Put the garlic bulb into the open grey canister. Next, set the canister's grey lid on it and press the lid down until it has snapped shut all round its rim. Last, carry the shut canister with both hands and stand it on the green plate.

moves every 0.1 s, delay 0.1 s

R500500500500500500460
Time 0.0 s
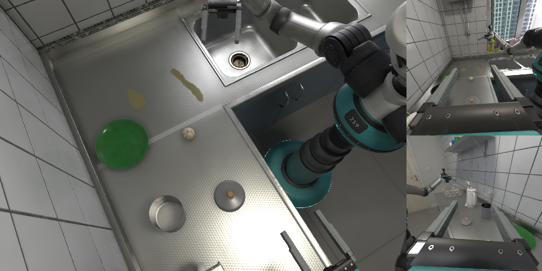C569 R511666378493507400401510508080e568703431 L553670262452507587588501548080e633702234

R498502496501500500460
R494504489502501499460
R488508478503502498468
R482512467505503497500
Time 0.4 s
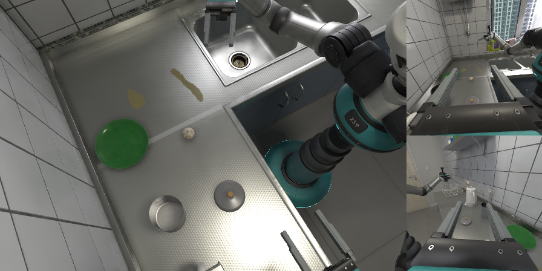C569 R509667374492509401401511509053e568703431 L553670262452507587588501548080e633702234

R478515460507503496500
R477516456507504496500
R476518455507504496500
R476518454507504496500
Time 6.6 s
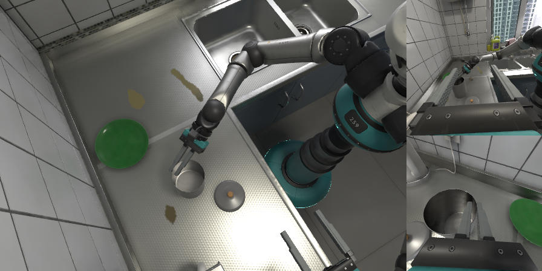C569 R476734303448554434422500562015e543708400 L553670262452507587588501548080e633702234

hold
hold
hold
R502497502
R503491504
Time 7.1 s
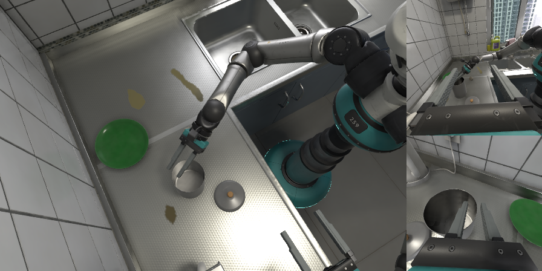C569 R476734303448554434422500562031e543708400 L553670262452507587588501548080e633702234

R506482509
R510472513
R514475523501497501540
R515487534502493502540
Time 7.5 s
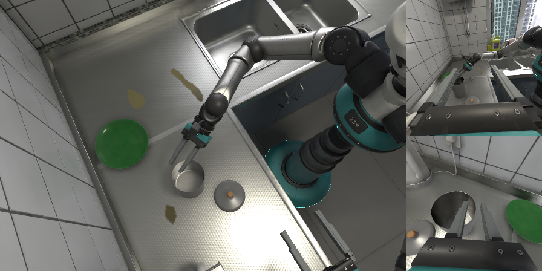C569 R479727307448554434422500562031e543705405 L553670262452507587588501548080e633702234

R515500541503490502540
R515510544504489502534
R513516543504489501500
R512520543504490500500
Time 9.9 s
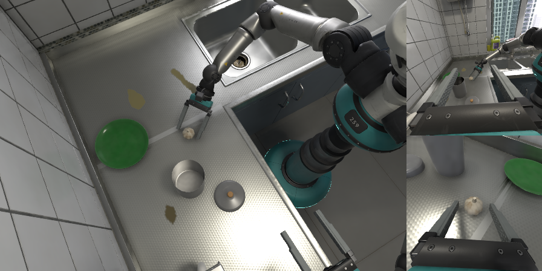C569 R485760347463560429412500547074e555694428 L553670262452507587588501548080e633702234

hold
hold
R500500500500500500493
hold
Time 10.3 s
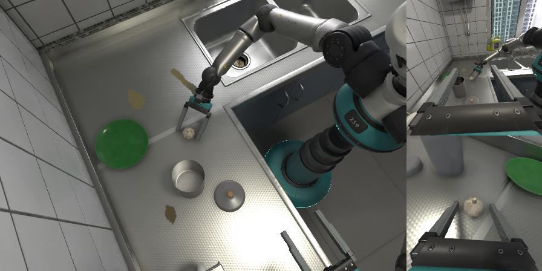C569 R485761346463560429412500547074e554695427 L553670262452507587588501548080e633702234

hold
R500499500500500500493
hold
R500500500500500500493
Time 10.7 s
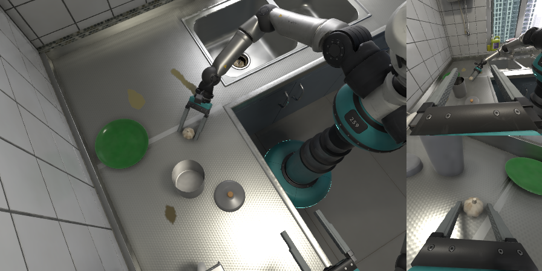C569 R485761346463560429412500547060e554695427 L553670262452507587588501548080e633702234

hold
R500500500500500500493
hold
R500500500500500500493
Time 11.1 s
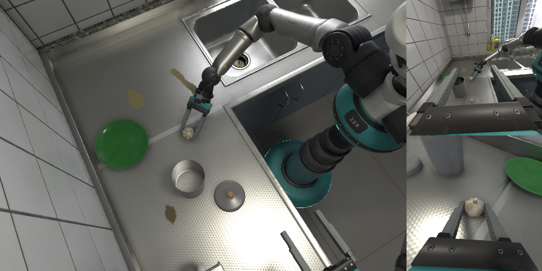C569 R485761346463560429412500547046e554695427 L553670262452507587588501548080e633702234

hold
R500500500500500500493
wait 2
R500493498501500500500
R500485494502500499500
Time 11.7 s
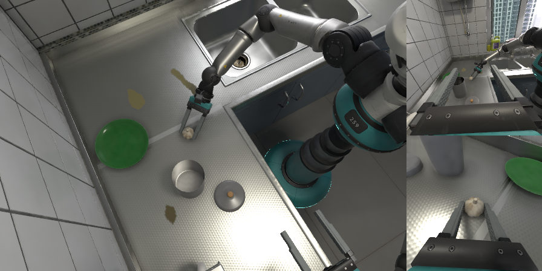C569 R485761346463560429412500547045e554695427 L553670262452507587588501548080e633702234

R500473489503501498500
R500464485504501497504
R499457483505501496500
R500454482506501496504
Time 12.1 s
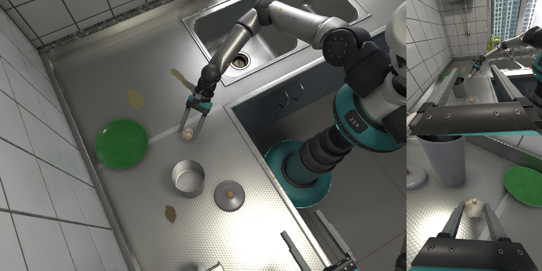C569 R485748341464565433412501547047e551688428 L553670262452507587588501548080e633702234

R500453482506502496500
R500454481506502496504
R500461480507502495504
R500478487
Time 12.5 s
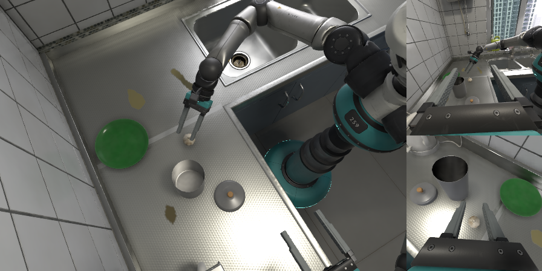C569 R485728333467573440413501550036e546684424 L553670262452507587588501548080e633702234

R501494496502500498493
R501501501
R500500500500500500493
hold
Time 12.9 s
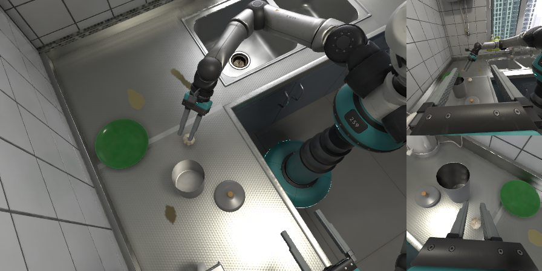C569 R485725331468576443413502550023e543685420 L553670262452507587588501548080e633702234

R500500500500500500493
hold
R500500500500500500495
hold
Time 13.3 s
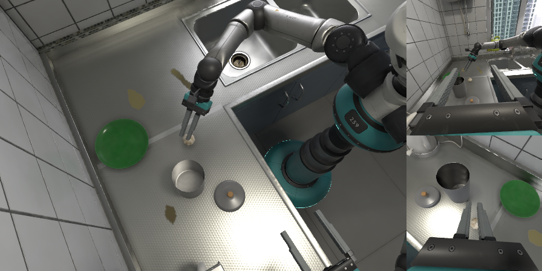C569 R485725331468576443414502550009e543685420 L553670262452507587588501548080e633702234

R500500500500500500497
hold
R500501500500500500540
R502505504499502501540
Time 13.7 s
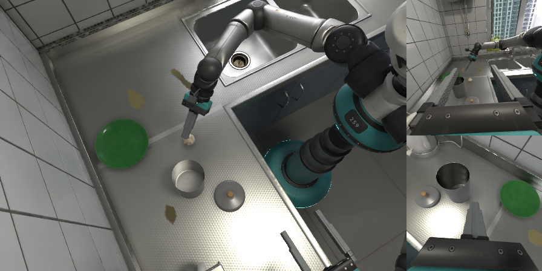C569 R485725331468576443414502550000e543685420 L553670262452507587588501548080e633702234

R505511510499504503540
R509521519497507504540
R511530526495510506540
R510534528494509506540
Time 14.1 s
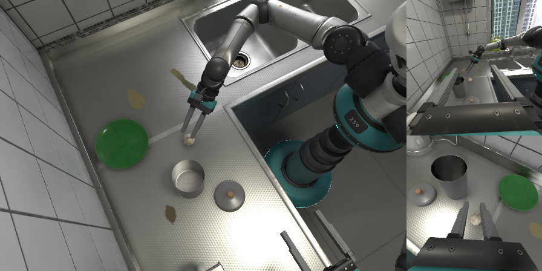C569 R488731337460572443418500557031e547683425 L553670262452507587588501548080e633702234

R508534526493507506538
R505529520493505504500
R504520513495502503500
R501510507497501502500
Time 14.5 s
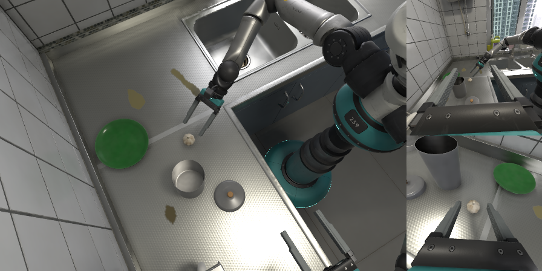C569 R491745347450563441424500565067e555680433 L553670262452507587588501548080e633702234

hold
hold
R500500500
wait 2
R498507497
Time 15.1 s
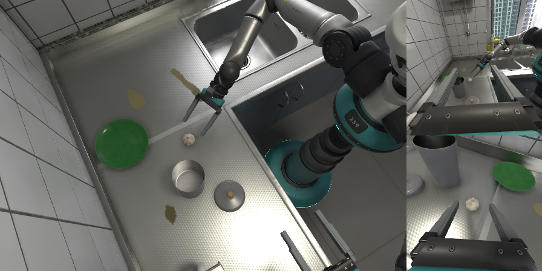C569 R491746348449562440424500565073e556680434 L553670262452507587588501548080e633702234

R496515494
R493521491
R492522490
R492520489
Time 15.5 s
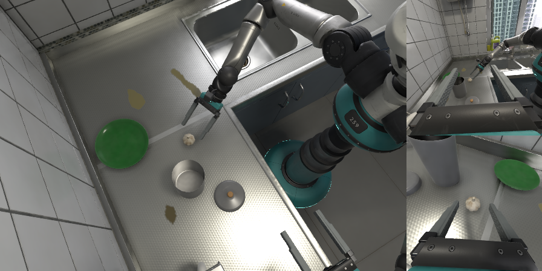C569 R490752346449562440424500565073e555686432 L553670262452507587588501548080e633702234

R492517490
R492513492
R493510494
R497506496
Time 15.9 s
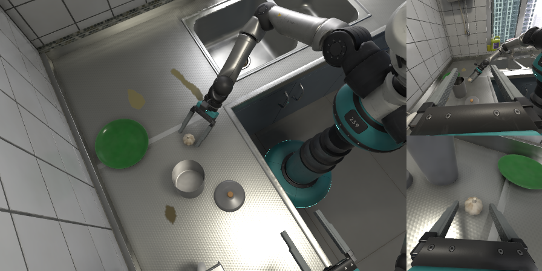C569 R486759341449562440424500565073e553694426 L553670262452507587588501548080e633702234

hold
R500500500
R500500500500500500460
R500500500500500500460
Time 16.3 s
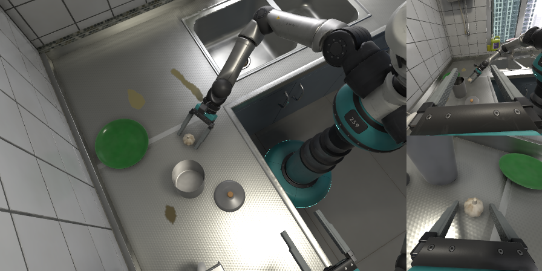C569 R485761340449562440424500565073e552695425 L553670262452507587588501548080e633702234

R500500500500500500460
R500500500500500499460
R500500500500500499460
R500499501500500500490
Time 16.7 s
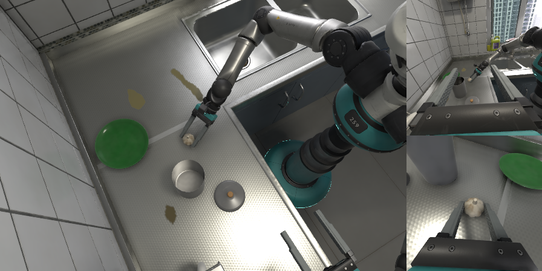C569 R485761340449562440424500565046e552695425 L553670262452507587588501548080e633702234

R500499500500500501490
R500500500500500500490
R500500500500500500490
hold
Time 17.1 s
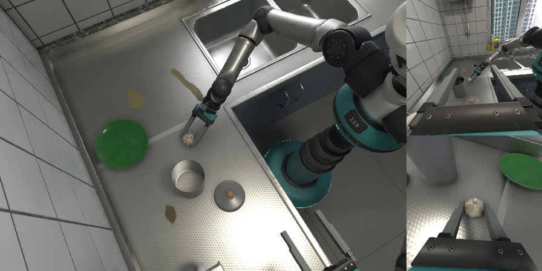C569 R485761340449562440424500565045e552695425 L553670262452507587588501548080e633702234

R500500500
hold
hold
R501493497501500499500
R501483494503499498500
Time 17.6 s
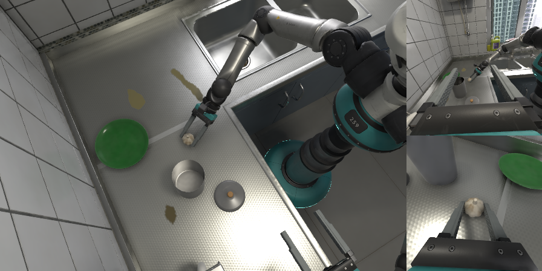C569 R485761340449562440424500565045e552695425 L553670262452507587588501548080e633702234

R500470490505499497500e488482498
R500461487506498495500
R500455485507498494500
R502453484508497494500
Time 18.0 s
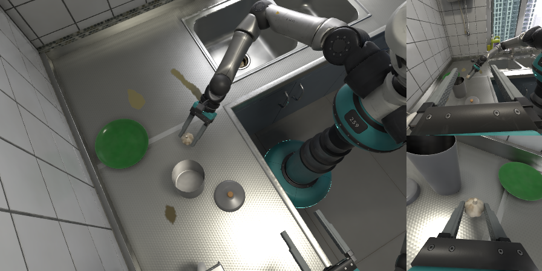C569 R485747336454569444423499564045e548689425 L553670262452507587588501548080e633702234

R502451483508497495500
R502452482509497494500
R501457480511497493500
R501463476512497491500
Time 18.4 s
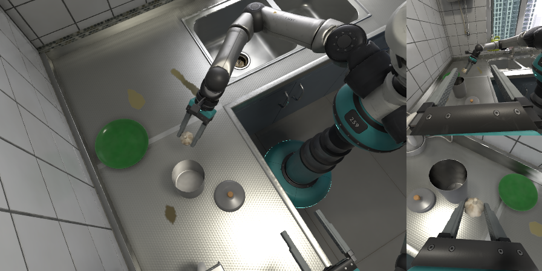C569 R486726328462579452420498560045e541685418 L553670262452507587588501548080e633702234

R502475474514496490500
R502485473515496490500
R502493472515496490500
R502498472515496490500
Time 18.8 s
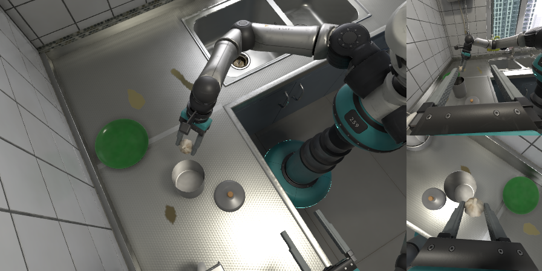C569 R486716317477592468416498554045e530682397 L553670262452507587588501548080e633702234

R502502473515495490500
R502503473515495490500
R502504474514496491500
R502506477513497492500
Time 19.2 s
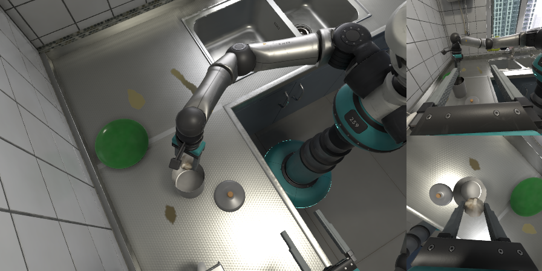C569 R487717305493599488412500548045e526675371 L553670262452507587588501548080e633702234

R502511484509498495500
R501515492505499497500
R499512498
hold
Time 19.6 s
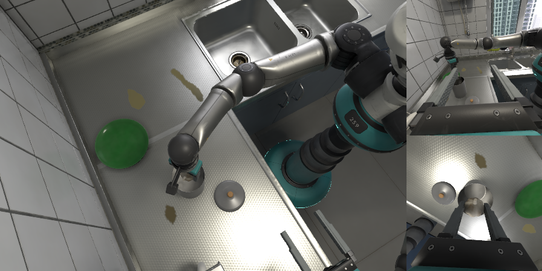C569 R488721299501600500411500545045e529671352 L553670262452507587588501548080e633702234

R500501500
hold
R500500500500500500500
R499505501
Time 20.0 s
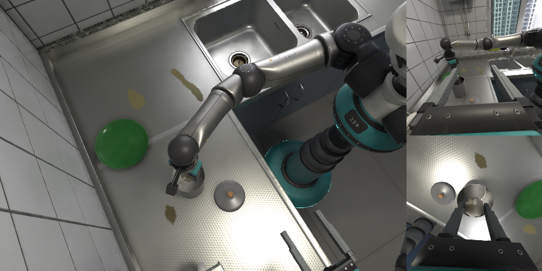C569 R488722299500600500411500545045e529671352 L553670262452507587588501548080e633702234

R498513502
R497522502
R498528501
R500531500
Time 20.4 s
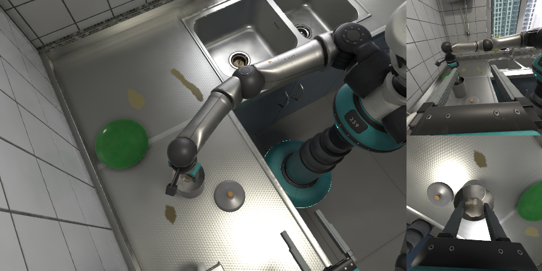C569 R487729300501600500411500545045e529674352 L553670262452507587588501548080e633702234

R500531500
R500531499
R500532499
R500531500
